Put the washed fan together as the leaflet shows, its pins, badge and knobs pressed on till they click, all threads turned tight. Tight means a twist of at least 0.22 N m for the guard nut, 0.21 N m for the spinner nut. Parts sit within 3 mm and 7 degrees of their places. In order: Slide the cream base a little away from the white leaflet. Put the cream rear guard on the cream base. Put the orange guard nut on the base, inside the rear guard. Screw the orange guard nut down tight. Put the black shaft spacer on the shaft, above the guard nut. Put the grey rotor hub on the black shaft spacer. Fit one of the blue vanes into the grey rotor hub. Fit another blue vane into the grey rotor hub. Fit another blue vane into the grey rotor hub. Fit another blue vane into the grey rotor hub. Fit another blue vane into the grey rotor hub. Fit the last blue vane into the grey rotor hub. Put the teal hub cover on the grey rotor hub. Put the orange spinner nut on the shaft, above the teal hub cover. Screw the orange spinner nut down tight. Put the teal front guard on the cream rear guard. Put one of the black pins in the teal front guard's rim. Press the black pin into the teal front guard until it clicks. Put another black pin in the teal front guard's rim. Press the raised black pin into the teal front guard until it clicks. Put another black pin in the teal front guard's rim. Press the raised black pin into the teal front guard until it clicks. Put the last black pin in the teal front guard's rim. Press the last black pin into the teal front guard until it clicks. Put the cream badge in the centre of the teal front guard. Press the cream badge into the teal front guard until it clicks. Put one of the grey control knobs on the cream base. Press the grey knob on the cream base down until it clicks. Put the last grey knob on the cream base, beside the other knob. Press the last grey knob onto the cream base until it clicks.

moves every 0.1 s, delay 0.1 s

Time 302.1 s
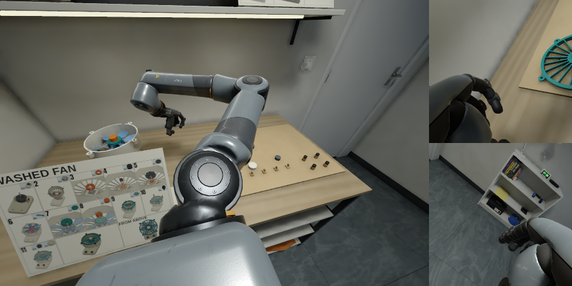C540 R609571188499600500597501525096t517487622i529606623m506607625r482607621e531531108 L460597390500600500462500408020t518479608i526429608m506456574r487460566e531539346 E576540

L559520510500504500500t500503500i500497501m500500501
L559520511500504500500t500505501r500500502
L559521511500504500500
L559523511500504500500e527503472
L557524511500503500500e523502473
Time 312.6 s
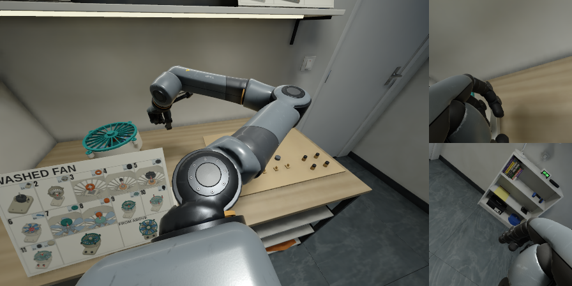C540 R609571188499600500597501525096t517487622i529606623m506607625r482607621e531531109 L451584381497600504566505425010t518472607i526435608m506456574r487460566e549540333 E576540

L562504502499529499500t500501500i500499501m500500501r500500501
L562504503500529499500m500500501r500500501
L563505503500529499500i500499500
L562505502499529500500
L561506502499529500500e514495468
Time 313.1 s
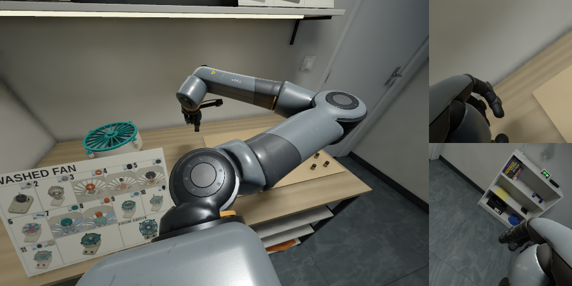C540 R609571188499600500597501525096t517487622i529606623m506607625r482607621e531531109 L485586383499600504518504402011t518473607i526434609m506456575r487460567e561538314 E576540

L562506503500529499500e510493471
L562506503500529499500e508495474
L562507503499529499500e507497477
L562508503499529500500e505498480
L561507502500528500500
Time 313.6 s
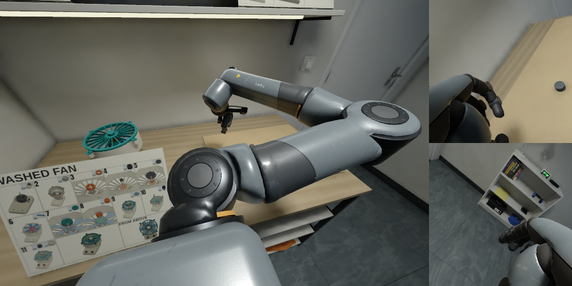C540 R609571188499600500597501525096t517487622i529606623m506607625r482607621e531531109 L518590384500600504466504406011t518473607i526434609m506456575r487460567e566536300 E576540

L562508502500529499500
L562508502500529499500
L560508503500528499500e501502497
L561509503499528499500e501502499
L561510503500528499500e500504504
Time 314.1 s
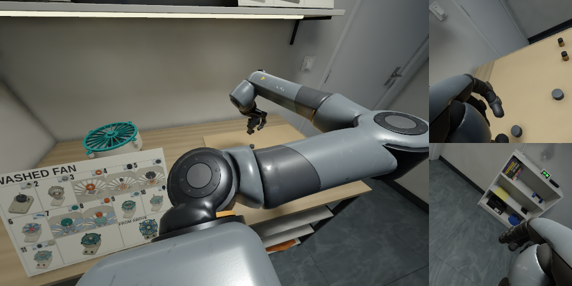C540 R609571188499600500597501525096t517487622i529606623m506607625r482607621e531531109 L551594386502600502423503436011t518473607i526434609m506456575r487460567e567538296 E576540

L562511502500526500500e500506505
L563511502500522500500e500507506
L564513502500518499500e500509506
L565513502500514499500e500510507
L564514502500509499500
